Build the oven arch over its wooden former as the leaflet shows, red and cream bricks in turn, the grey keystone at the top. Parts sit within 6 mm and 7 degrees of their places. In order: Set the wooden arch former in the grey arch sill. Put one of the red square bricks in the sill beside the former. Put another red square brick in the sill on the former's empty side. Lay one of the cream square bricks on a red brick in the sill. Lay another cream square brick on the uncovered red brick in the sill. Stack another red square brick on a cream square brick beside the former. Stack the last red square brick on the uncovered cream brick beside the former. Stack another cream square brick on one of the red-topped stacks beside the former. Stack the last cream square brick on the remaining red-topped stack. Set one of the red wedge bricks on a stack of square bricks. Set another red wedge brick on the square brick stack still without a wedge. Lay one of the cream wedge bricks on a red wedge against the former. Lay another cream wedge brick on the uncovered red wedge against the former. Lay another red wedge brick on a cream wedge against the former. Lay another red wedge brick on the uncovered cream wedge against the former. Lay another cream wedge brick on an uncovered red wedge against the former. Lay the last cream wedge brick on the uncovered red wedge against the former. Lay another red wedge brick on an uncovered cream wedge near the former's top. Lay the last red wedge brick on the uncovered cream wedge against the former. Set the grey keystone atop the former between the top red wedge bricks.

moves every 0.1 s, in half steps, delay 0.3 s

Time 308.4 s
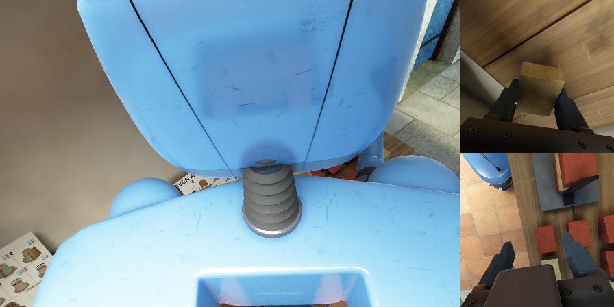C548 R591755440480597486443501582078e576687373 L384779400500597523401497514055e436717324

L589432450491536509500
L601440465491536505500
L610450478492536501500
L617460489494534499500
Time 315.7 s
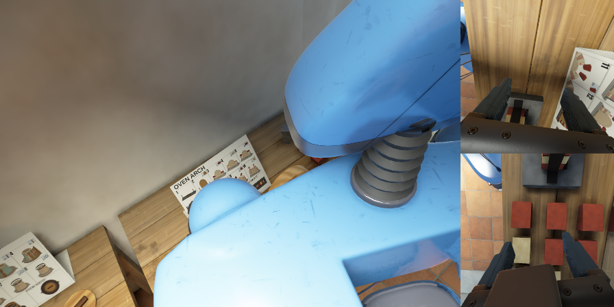C548 R596755467484597481425500566078e598687399 L447760376508599510440497580078e488718307

B506456534
B505464528
B504473522
B503482514
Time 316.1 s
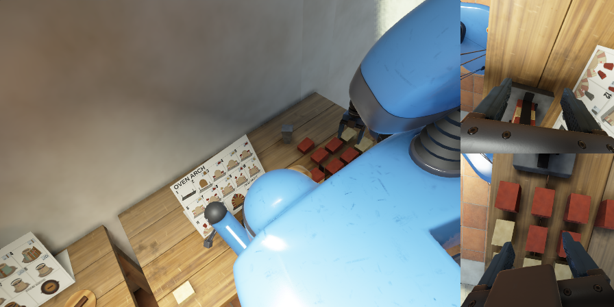C548 R597755481486597479417500556078e607687414 L460760373507599510431497572078e508718309

B501491506
hold
hold
hold
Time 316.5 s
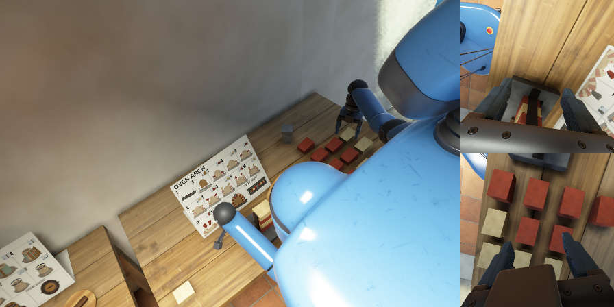C548 R597755487487597478415500552078e610687420 L464760372506599511428497569078e516718310

hold
hold
L485504490
L461512476500502500500
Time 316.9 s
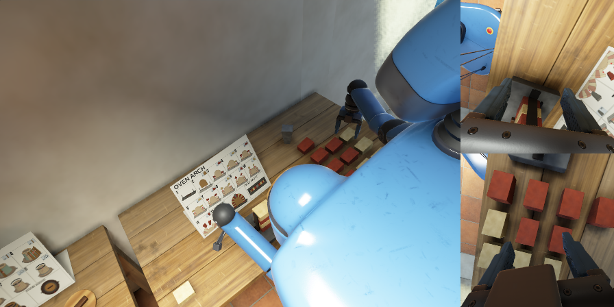C548 R596755486488597479415501552078e609687420 L464760371506599511428497569078e516718310

L435520459498504500500
L416526447496508500500
L405532440492516503500
L400532437491520505500
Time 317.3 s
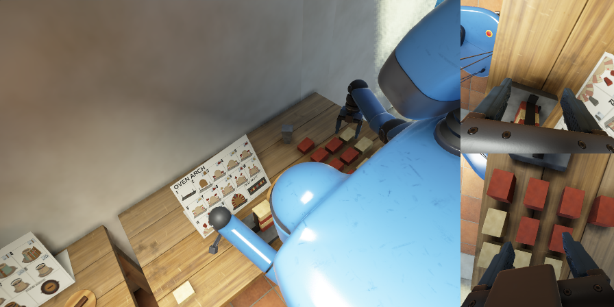C548 R597755486487597479415500553078e610687420 L456763367507599510429497570078e514718312

L400532437491518507500
L400532437493514509500
L400532437495510509500
L402532437495508507500
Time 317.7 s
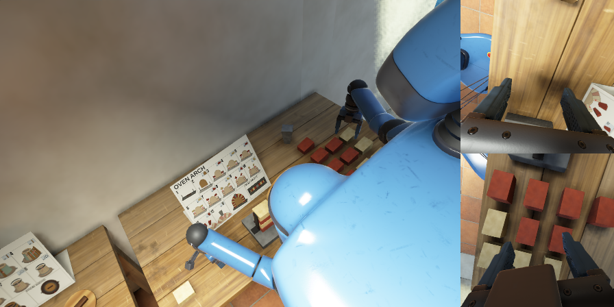C548 R596755486487597479415500553078e610687420 L435770353505600504438500579078e504717316

L411530444496506504500
L422528450496504504500
L444520464
L468514479498502504500
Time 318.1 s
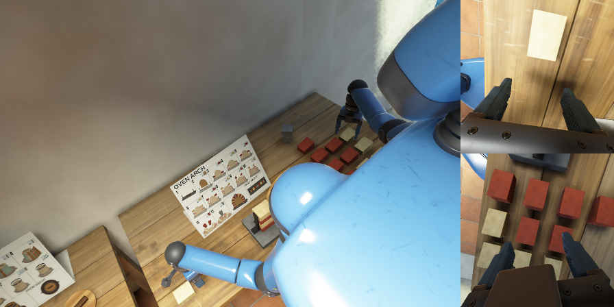C548 R596755486487597479415500553078e610687420 L414777340502600501444500583078e490714318

L485506492
hold
L500498498
hold
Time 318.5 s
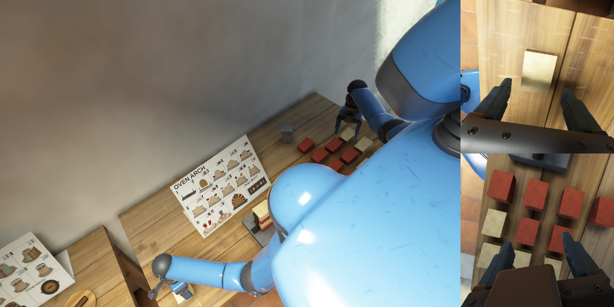C548 R596755486487597479415501552078e610687420 L406781334500600500445500583078e483712317

hold
hold
L500516500500498500500
L500532500500496500500
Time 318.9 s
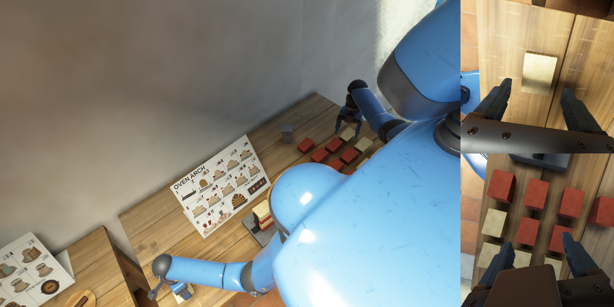C548 R596755486487597479415500553078e610687420 L406781334500600500445500583078e483712317

L500542500
L500544498500498500500
L500538498
L500528500500500500465
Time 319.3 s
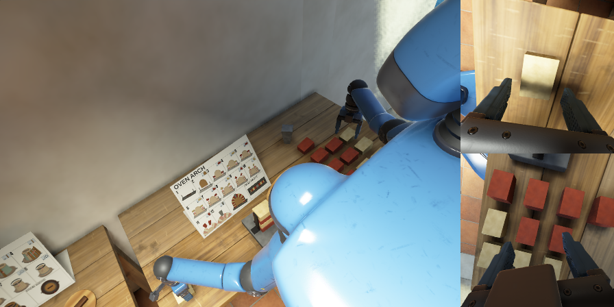C548 R596755486487597479415500553078e610687420 L406787334500600500443500582078e482712318

L500516500
L500506500
L500502500
hold
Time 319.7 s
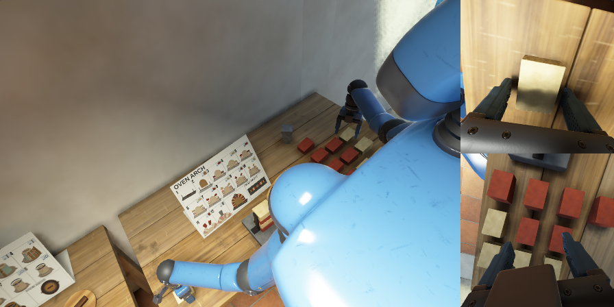C548 R596755486487597479415501553078e610687420 L405794334500600500443500582071e480711318

hold
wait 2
L500478500
L500456502
L505450508
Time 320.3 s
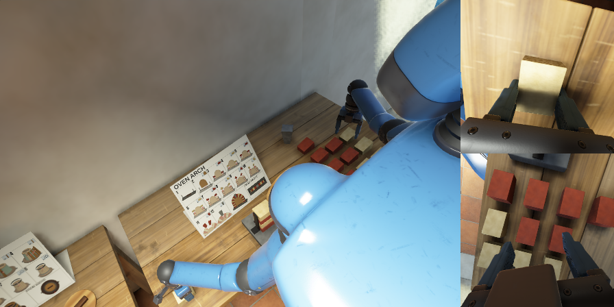C548 R596755486487597479415500552078e610687420 L405794334500600500443500582055e480711318

L514456517
L531458539504500500500
L548458565506500499500
L562456584506500497500
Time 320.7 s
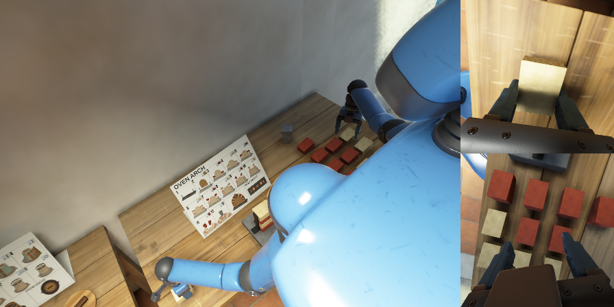C548 R596755486487597479415501553078e610687420 L406786335500600500443500582055e484712318

L571452591506500497500
L575450594508500499500
L575450594508500499500
L575450592508500497500
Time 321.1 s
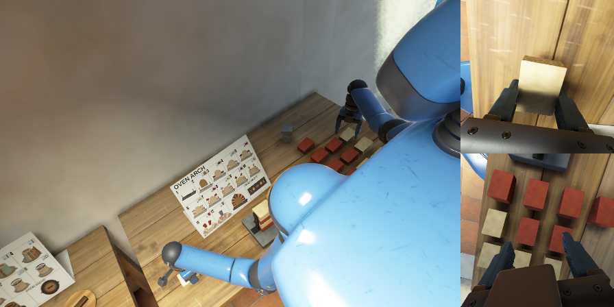C548 R596755486487597479415501553078e610687420 L417776350501600503443498582055e493715320

L577450590508500497500
L577450590508500497500
L579450592508500499500
L581450592508500499500
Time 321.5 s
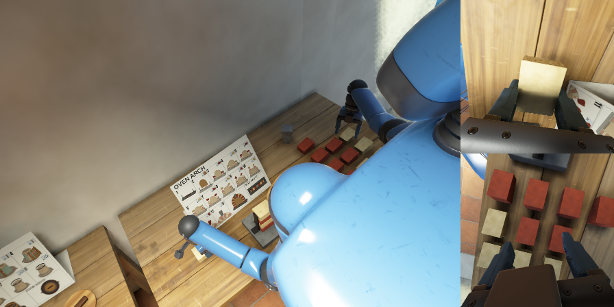C548 R596755486487597479415501552078e610687420 L433765371501600509443493582055e500716322

L580450588506500497500
L580450588506500497500
L582450587508500499500
L586452585
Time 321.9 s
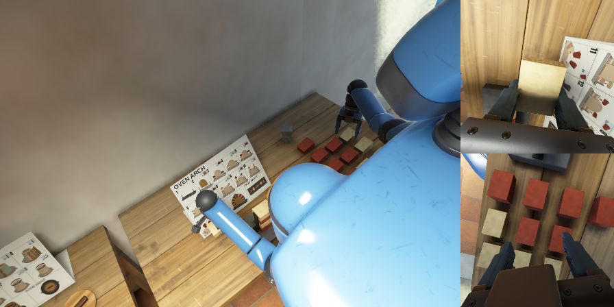C548 R596755486487597479415501552078e610687420 L450755390501599514443490581055e502716326

L588452585506500499500
L588452583506500497500
L590452581506502497500
L592454580506502499500
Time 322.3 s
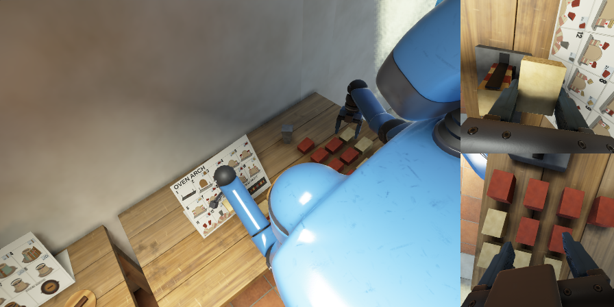C548 R596755486487597479415501552078e610687420 L469745409502598517443487581055e503714334

L595456578
L599458573
L600460569504500500500
L604464565
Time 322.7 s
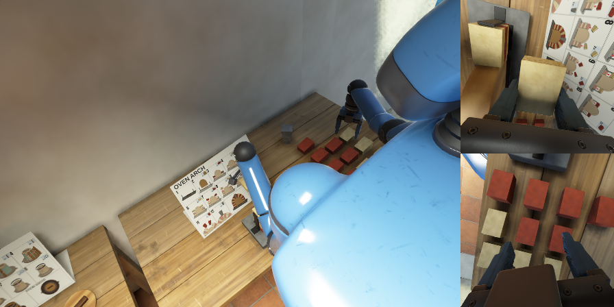C548 R596755486487597479415501552078e610687420 L488735427502598521443484581055e507710346

L607470558500500498500
L612476552498500500500
L616486543496500500500
L618504529492500501500
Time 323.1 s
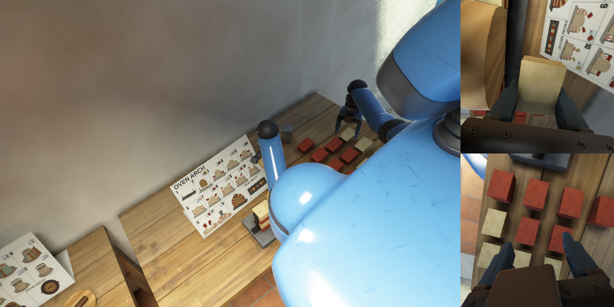C548 R596755486487597479415501552078e610687420 L511727442502597522443483580055e514704359

L618522515488500501500
L608548494484502502500
L592570476482502502500
L562582465482500502500
